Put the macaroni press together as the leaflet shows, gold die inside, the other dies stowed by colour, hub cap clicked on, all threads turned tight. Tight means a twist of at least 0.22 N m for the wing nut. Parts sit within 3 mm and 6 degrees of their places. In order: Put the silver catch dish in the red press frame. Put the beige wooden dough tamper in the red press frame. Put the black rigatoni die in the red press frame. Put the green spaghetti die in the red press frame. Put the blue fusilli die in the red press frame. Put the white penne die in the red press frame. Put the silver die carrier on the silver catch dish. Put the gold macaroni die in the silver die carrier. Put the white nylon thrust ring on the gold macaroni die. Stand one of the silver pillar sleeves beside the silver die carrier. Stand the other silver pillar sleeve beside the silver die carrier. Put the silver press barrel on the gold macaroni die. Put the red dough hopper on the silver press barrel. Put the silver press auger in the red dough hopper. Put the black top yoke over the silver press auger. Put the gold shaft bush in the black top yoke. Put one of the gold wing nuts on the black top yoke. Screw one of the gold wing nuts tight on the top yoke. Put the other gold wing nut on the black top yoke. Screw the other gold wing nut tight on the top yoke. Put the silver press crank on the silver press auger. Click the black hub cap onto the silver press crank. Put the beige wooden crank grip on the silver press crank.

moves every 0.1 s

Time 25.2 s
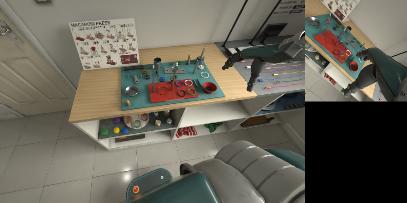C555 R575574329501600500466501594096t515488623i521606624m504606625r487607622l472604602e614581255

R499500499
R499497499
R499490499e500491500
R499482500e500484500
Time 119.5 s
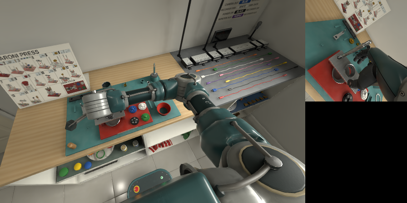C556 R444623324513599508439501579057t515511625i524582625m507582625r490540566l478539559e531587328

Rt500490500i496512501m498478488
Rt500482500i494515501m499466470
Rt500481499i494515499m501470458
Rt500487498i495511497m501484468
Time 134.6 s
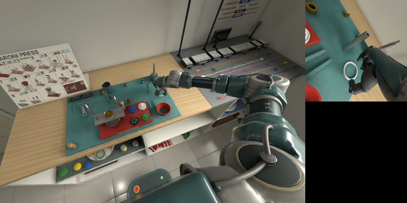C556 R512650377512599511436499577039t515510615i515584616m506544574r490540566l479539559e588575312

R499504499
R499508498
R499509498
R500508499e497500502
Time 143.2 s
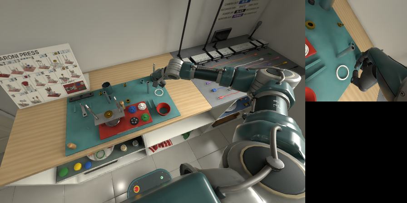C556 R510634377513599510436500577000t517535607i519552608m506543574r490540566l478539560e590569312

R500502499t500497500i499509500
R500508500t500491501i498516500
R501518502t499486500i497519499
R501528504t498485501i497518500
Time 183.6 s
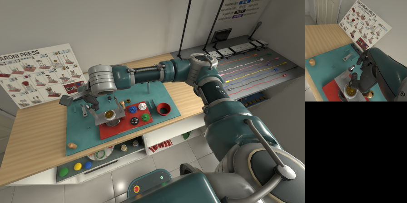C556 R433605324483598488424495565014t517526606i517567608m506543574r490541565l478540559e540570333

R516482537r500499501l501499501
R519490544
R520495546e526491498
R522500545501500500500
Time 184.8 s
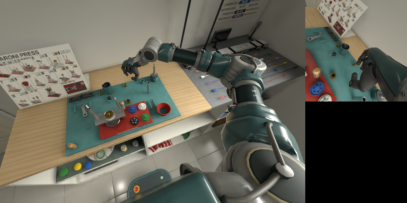C556 R472613370485598489424495564014t517526606i517567608m506543574r490540566l479539560e571567325

R542523517e525505486
R541524516
R539524515501500499500
R531522511
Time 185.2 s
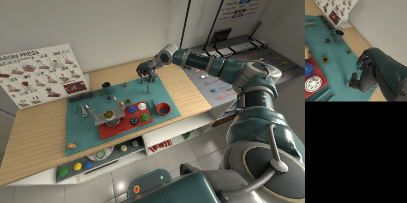C556 R489624377485598490424495564014t517526606i517567608m506543574r490540566l479539560e580569319

R519520506
R509515502
hold
R500501499
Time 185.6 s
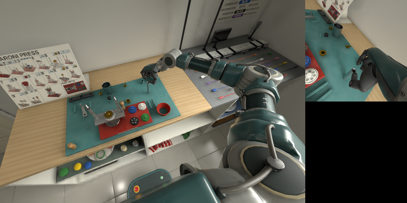C556 R493629378485598490423495564014t517526606i517567608m506543574r490540566l479539560e582571317

hold
hold
R499505499t500501500i500499500
R499511498t500504499i501496499m500500499r500501498l500500499
R499516498t500501500i500499500m500500501r500501500l500501500
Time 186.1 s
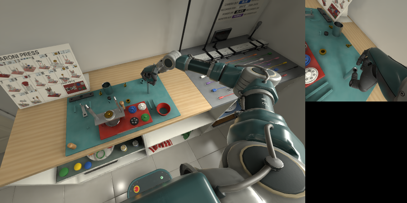C556 R493632378485598490424495564011t517528606i518565607m506543573r490540565l479539559e582572317

R499516499t500503499i500497499m500500499r500500499l500500499
R499512498t500500501i500501501m500500501r500500501l500500501
R499505499
hold
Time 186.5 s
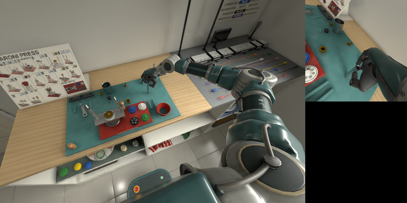C556 R492636378485598490424495564011t517529607i518566608m506543574r490540566l479539560e581574317

R500500498
Rt500503500i500497500
Rt500505500i500495500
Ri500495500
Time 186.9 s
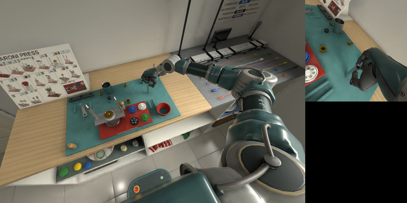C556 R493636378485598490424495564006t517532607i518562608m507543574r490540566l479539560e581574317

R499499499i501495500
Rt500498499i500498499
Rt501501498i501497498m500500498r500500498l500500498
Rt501505497i501495497m500500497r500500497l501500497
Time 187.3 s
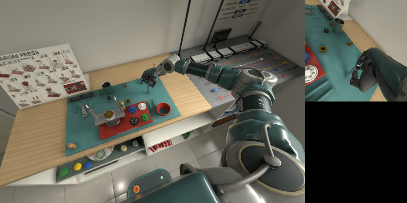C556 R493636378485598490424495564005t518531606i518560608m507543573r490540565l479539559e581574317

Ri501495497m500500497
Rt500507497i501493497m500500497r500500497l501501497
Rm500500497r500500497
Rm500500497l500500498
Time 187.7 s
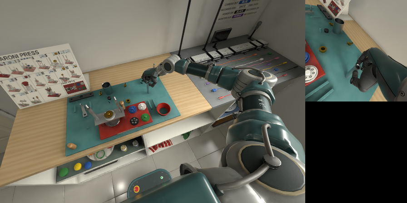C556 R493636378485598490424495564004t518533606i518560608m507543569r490540561l479540555e581574317

Ri501493497m500500497r500500497l500500498
Rt500507497m500500497l500500498
R500498499m500500497r500500497l500501498
R500492498t501507497m500500497l500501498
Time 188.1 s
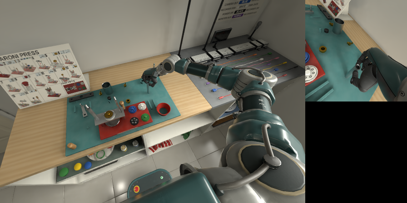C556 R493636378485598490424496564004t517533606i518560608m507543565r491540558l479540553e581574317

R499485498i502492496m500501498r499501498
R499479499
R499475498m500501499l500501499
R496474493m500501499r500501499e503489501
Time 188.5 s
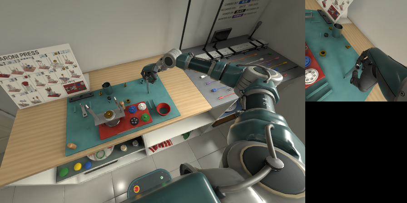C556 R492627378485598490424495564004t518533606i519560608m507544563r490541557l478541551e582572317

R492474487e503488501
R485471479e502490501
R480468471r500502499e502490501
R478465468e499489503
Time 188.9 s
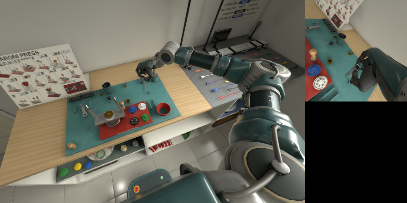C556 R486615369485598490424495564005t518533606i519560608m507545563r490543556l478542551e584567318

R478465467e497490504
R477465467e496490505
R477464467
R477464467500500500500
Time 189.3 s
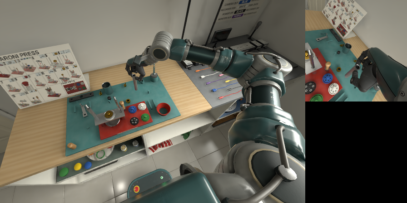C556 R477600356485598490424495565005t518533606i519560608m507545563r490543556l478542551e582562320

R477465468
R477465467
R477465467
R477466466
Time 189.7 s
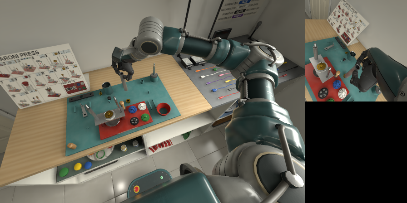C556 R467585342485598491424495565005t518533606i519560608m507545563r490543556l478542551e575557325

R477469466
R479476469e478484510
R481485473e480488508
R487498481e488496505
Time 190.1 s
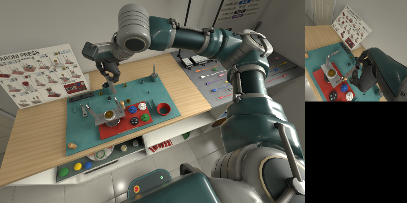C556 R459577331485598491424495565005t518533606i519560608m507545563r490543556l478542551e565551329

R493507489
R498507496
R499503498
hold
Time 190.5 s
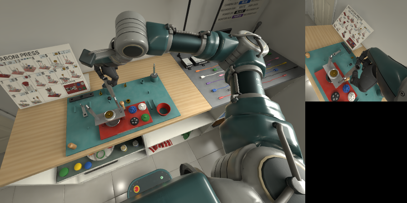C556 R458579329485598490424495565005t518533606i519560608m507545563r490543556l478542551e563552330

hold
hold
R500501499499500500500
R501503500498500500500
R501505500
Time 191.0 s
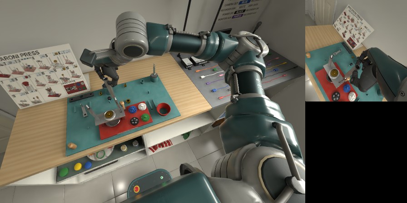C556 R458580329485598489424496565005t518533606i519560608m507545563r490543556l478542551e564553330

R500505499
R499505498
R499504498
R499504499
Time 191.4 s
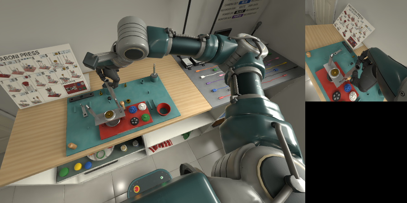C556 R458582329485598488424496565005t518533606i519560608m507545563r490543556l478542551e564554330

R499505499
R499505498
R500505498
R500504499
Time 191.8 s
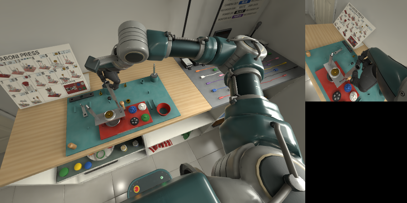C556 R458584329485598488424496565005t518533606i519560608m507545563r490543556l478542551e564555330

R499504499
R499505498
R499505498
hold
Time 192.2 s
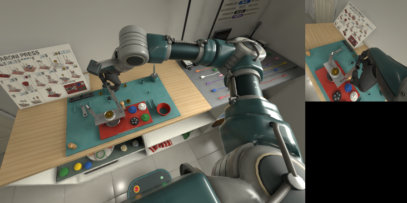C556 R458586330485598489424496565005t518533606i519560608m507545563r490543556l478542551e565557329

hold
hold
R500507499t502507496
R500516499
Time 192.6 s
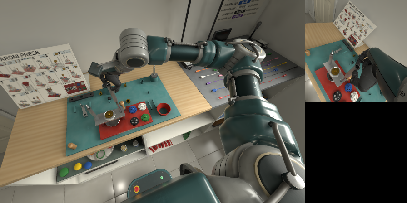C556 R458589330485598489424496565005t519533606i519560608m507545563r490543556l478542551e565557329

R499525499
R499531498
R499535498e505515497
R500536498
